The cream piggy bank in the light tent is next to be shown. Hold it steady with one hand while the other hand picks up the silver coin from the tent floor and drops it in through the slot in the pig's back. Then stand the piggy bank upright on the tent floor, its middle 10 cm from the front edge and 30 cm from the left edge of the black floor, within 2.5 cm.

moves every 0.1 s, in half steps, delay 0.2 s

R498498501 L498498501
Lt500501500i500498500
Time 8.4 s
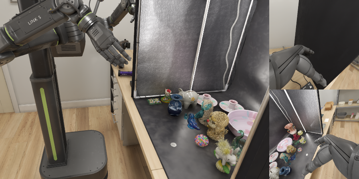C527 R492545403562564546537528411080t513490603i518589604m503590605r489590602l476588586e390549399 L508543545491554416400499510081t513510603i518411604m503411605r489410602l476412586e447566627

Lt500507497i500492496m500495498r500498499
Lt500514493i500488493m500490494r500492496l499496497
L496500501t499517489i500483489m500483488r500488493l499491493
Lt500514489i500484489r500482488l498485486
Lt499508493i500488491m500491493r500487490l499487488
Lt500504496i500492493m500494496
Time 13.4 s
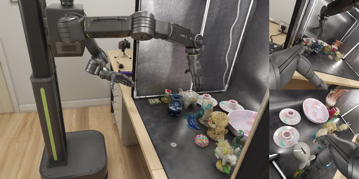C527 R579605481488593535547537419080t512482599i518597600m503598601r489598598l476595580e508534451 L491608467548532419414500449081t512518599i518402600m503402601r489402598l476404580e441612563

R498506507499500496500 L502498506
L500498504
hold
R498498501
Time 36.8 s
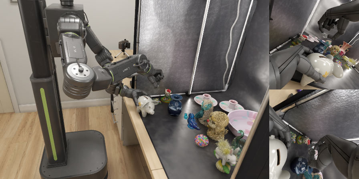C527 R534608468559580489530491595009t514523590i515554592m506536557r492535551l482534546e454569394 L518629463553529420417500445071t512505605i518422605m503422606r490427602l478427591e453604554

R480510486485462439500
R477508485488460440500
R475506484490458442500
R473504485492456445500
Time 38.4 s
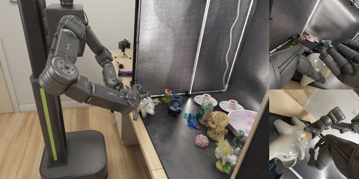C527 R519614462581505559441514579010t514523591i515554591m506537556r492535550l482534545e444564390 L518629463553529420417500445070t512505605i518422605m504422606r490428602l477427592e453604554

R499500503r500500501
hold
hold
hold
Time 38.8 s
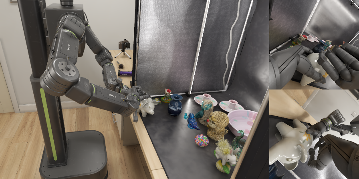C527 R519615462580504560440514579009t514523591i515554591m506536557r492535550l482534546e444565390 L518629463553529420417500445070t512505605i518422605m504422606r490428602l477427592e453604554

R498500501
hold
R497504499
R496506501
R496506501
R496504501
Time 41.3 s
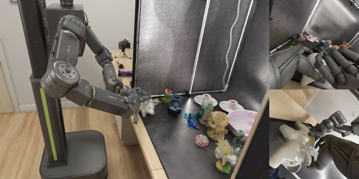C527 R519617462580504560440514579019t513517591i514561592m506536560r492535552l482534547e444567391 L518629463553529420417500445070t513505605i518422605m504422606r490428602l477427592e453604554

Rl500500501
Rr500500501
hold
Rr500499501l501499501
Rm500500501
R496496501
R493492498
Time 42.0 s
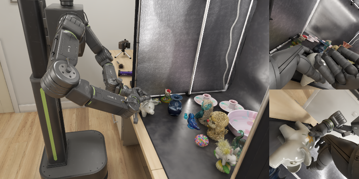C527 R519617462580504560440514579020t514516591i514562592m506536562r492534555l482533550e444567391 L518629463553529420417500445070t513505605i518422605m504422606r490428602l477427592e453604554

R489478494
R486462491
R481436490
R479416491e456458485
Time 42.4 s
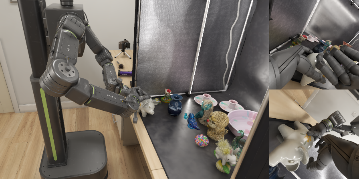C527 R518615461580505560440514579020t514516591i514562592m506536563r492534555l482532550e443564390 L518629463553529420417500445070t513505605i518422605m504422606r490428602l477427592e453604554

R482412492e443478490
R486422492e443498496
R492448495e461506500
R495474498
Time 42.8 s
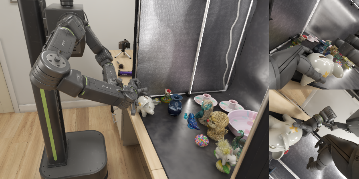C527 R515602459580505560440514579020t514516591i514562592m506536563r492534555l482532550e436558388 L518629463553529420417500445070t513505605i518422605m504422606r490428602l477427592e453604554

hold
hold
hold
hold
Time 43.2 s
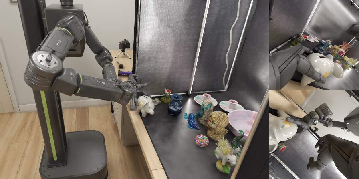C527 R515599459580505560440514579020t514516591i514562592m506536563r492534555l482532550e433559388 L518629463553529420417500445070t513505605i518422605m503422606r490428602l477427592e453604554

Rt500497504i499506503m499501504r500500501
Rt500485510i500522505m498511520r499499510l500499504
Rt500470509i502538502m498540534r497520535l499506525
Rt499460497i504537496m498566524r497556539l495534538 Lt499468501i498525498l501502500
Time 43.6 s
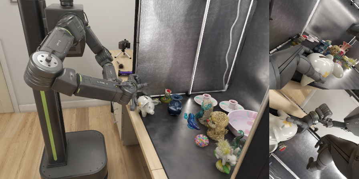C527 R515599459580504560440514579028t514512595i513569595m505538569r492533558l482532551e433559388 L518629463553529420417500445070t513505605i518422605m503422606r490428602l477427592e453604554

Rt499467490i504524494m500564507r498575520l492568519
Rt499481489i503513494l492565498
Rt500493494r501524493l496541482
Rt500497497r501510494l500514488
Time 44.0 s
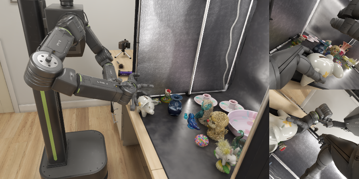C527 R515599459580504560440514579080t513471592i517607591m503607593r489602593l475591583e433559388 L518629463553529420417500445070t513506605i517422605m503423606r490428602l478428591e453604554

R498498501t500499498l500505494 Lt499475502i499518499m501509499r500502500
R501498502497504503500r500504497 Lt500492502i500506501m500503500r500501500l500501500
R503496503496506506500t500502502i500497503m500497503r500497503l501497503e494502500 Lt500501500i500499500m500499500r500499500l500499500
R508494503494512513500t500508507i500492507m500491507r500490508l502492509 Lt500501499i500498500m500498500r500498500l500498500
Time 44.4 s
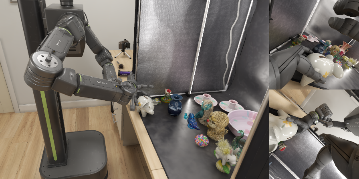C527 R515599459580505559441514579080t513469589i518610590m504611591r490611588l474605570e433559388 L518629463553529420417500445072t513507604i517422605m503423606r490428602l478428591e453604554

R510494503493518520500t500511509i500488509m500487509r500488509l502491510e487502501 Lt500501499i500498500m500498500r500497500l500497500
R514494503492528529500t500510507i500494504m500494504r500494504l501497503e487494499 Lt500501499i500498500m500498500r500497500l501499500
R515494501492534535500i500494504m500495503r500495503l501497503e485496499 Lt500506497i500494500m500493500r500493500l500495499
R512494498496538540500t500498499i500498501m499500500e485494499 Lt500512494i500484495m500484496r500483499l500488495
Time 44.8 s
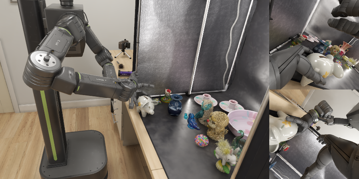C527 R517599459584516551447511584080t513479597i518600597m504600599r490600596l476597579e431559388 L518629463553529420417500445076t513509603i518419605m503420606r489425602l477425591e453604554

R507498495501540540500t500494495m500498501r500498501e481500501 L496496501t501512494i500486494m500485495r500482497l499484492
R500500494505540541500t500499499i500499501m500498501e477506502 L494488507t497507496m500489495r500486496l500488493
R495504491510542541500t500503501i500499501 L491474510t500502499r500492496e492508512
R491504488513542540500t500503502m500499501 L490450513t500498501m500498499l500497498e482516515
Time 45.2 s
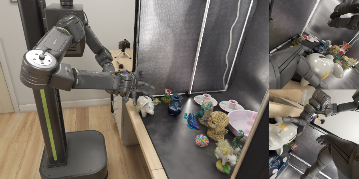C527 R519599458588536532465502594080t513476596i518598599m503599600r490598597l477595580e429558388 L518629463553529420417500445081t513521597i518405600m503404602r489407600l477410584e453604555

R487506490514540537500t500502501 L486430514t503497502l499497498e473522515
R486508491516538535500t500503501i500497501m500499500 L477420513l499497498
R486508491517536532500t500500501i500499500m499500500 L462420513t500499500r500499500l499497497
R486508491519536531500t500500501i500501500m500501500 L434434513
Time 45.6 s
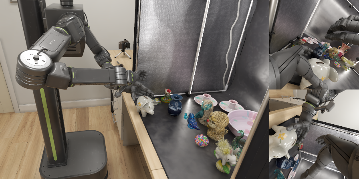C527 R518601455583554515488490599080t513481598i518597600m503597601r490598597l477595580e425559388 L516619465553530420417500445081t514518599i518403599m503402601r489402598l477407582e450606558

R484510493519538533500m500501500e472528511 L411448513
R486512497521540537500i500501500e467556521 L397464512t499501500l500497498e436536507
R489512498522542541500e468584534 L399472511e421540500
R494512502525542544500e480600542 L416482509e419538495
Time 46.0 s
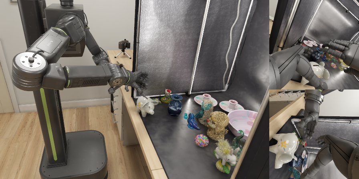C527 R515604453573568505512480597080t513481599i518598600m503598601r490598597l477595580e420563390 L504610467553530420417500445081t513518599i518403599m503402601r489402598l477407582e445610561

R501512508529540547500e502588538 L438488507l500499499e438524496
R511512517535536551500 L464494505e464512497
R520510524539530551500 Le486504497
R525508527538522548500 Ll499499499
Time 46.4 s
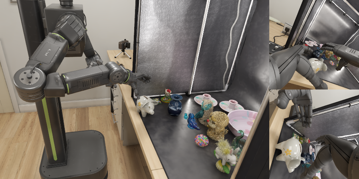C527 R515606454554584502540472587080t513481599i518597600m503598601r490598597l477595580e419578396 L492607468553529420417500445081t513519599i518403599m503402601r489402598l477406581e434615560

R527504526535516540500
R522500524526510529500
R516498520521506520500 L498498501l499497498
R509498512
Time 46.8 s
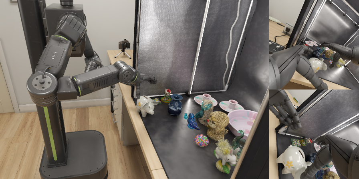C527 R519608458533593515557468576080t513481599i518597600m503598601r490598597l477595580e429580396 L492607469553529420417500445081t513519599i518403599m503402601r489402598l477407582e433615561

Ll500498498
hold
R499498503500500500500
hold
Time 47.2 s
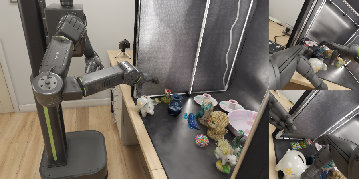C527 R520608460528594520559467573080t513481599i518597600m503598601r490598597l477595580e431580396 L492607469553529420417500445081t512519599i518403599m503402601r489402598l477406581e433615561

hold
Ll499497498
hold
hold
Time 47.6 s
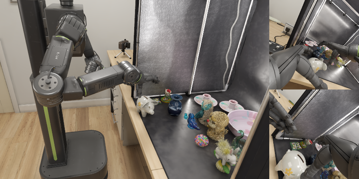C527 R520608460528594520559467573080t513481599i518597600m503598601r490598597l477595580e432579396 L492607469553529420417500445081t512519599i518403599m503402601r489402598l477406582e433615561

R497498503 Ll500500499
Ll500501500
hold
hold
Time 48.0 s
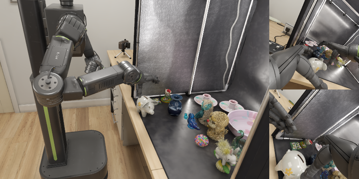C527 R520608460528594519559467573080t513481599i518597600m503598601r490598597l477595580e432580396 L492607469553529420417500445081t513519599i518403599m503402601r489402598l476405580e433615561

R496508501
R496520501
R496542501
R496560500e490514508
R496572500e491516510
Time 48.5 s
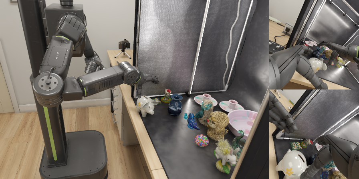C527 R520610460528594520559467573080t513481599i518597600m503598601r490598597l477595580e431581396 L492607469553529420417500445081t513519599i518403599m503402601r489402598l476405580e433615561

R496574500e493516509
R496566501e495518510
R496556501t500506503i500495503m500497502r500498501l500498501e497516510
R498540501t500512505i500490505m500491504r500493505l500493505e498512507
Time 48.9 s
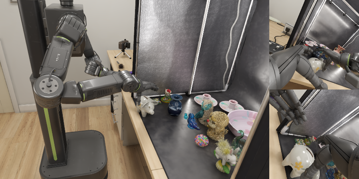C527 R519622460528594520559467573080t513481599i518597600m503598601r490598597l477595580e430583398 L492607469553529420417500445081t513519599i518403599m503402601r489402598l476405580e433615561

R498526501t500515505i500485505m500487504r500489505l500491506e500508504
R498514501t500514503i500486503m500488503r500489503l500490506e500504504
R497508503i500491501m500490501r500488501l500492505e499502503
Rt500499499i500500501r500488500
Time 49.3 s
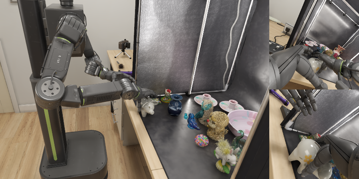C527 R519629460528594520559467573080t513493604i518585605m503588605r490590602l477588586e430585399 L492607469553529420417500445081t513519599i518403599m503402601r489402598l476405580e433615561

Rt500490497i500500501m500495500r500494500l500497502
Rt500491498i500497501m501500500r500496500l500497501
Rt500506501i500489501m500497500l500496502
Rt501525503i500483501m500494500
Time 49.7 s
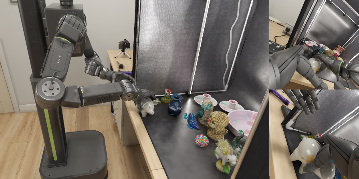C527 R519629460528594520559467573079t513491603i518585605m503580605r490578602l476581589e430585399 L492607469553529420417500445081t513519599i518403599m503402601r489402598l476405580e433615561

Rt501534502i499480501m500491500
Ri499481500
R498498501t501536501i499474497m500486498r500495500l500496501
Rt501535501r500492500l500493501
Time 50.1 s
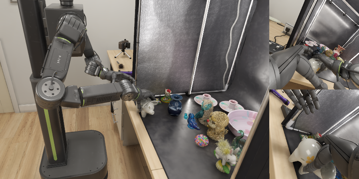C527 R519629460528594520559467573070t513496604i518580606m503578605r490577602l477577591e430585399 L492607468553529420417500445081t513519599i518403599m503402601r489402598l476405580e433615561

hold
hold
R501494497
R504486494
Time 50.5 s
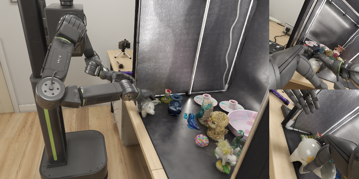C527 R519629460528594519559467573070t512496605i518579605m503577605r490573602l477570592e430585399 L492607469553529420417500445081t513519599i518403599m503402601r489402598l476405580e433615561

R518480480
R534474466
R553478443
R570482426
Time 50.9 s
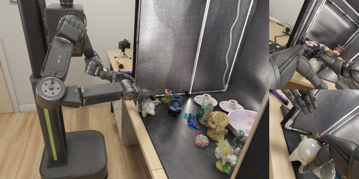C527 R521628458528594520560467573070t513495605i518579605m503577605r490572602l476570592e431584398 L492607468553529420417500445081t513519599i518403599m503402601r489402598l476405580e433615561

R582488413
R586492407499502498500
R581496411
R572500421
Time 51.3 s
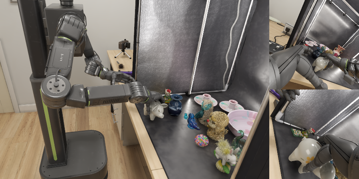C527 R533626446528594520559467573070t513495605i518579605m503577605r490572602l476570592e439582398 L492607468553529420417500445081t513519599i518403599m503402601r489402598l476405580e433615561

R556506440
R538508460
R519510478
R507510491
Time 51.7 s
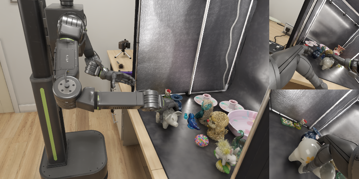C527 R545627433528594520560466573070t513495605i517579605m503577605r490572602l476570592e448584400 L492607468553529420417500445081t513519599i518403599m503402601r489402598l476405580e433615561

R501508497t500536501m501487499
R498506501
hold
R496502501t499527502i500481500m500490499r500497500
